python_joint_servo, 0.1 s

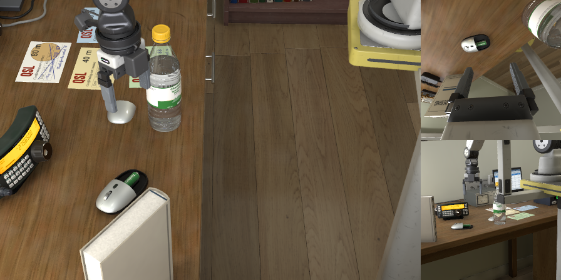R joints -14 41 103 5 38 42, 535 120 176, -7 4 -100, -53 -85 0, 68. Camera 299 978 907, 8 -72 -69, -99 -13 1
arm.servo_j([-0.250, 0.723, 1.805, 0.094, 0.671, 0.729])
arm.gripper.move(0.068)

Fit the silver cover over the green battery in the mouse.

arm.servo_j([-0.191, 0.837, 1.645, 0.120, 0.723, 0.819])
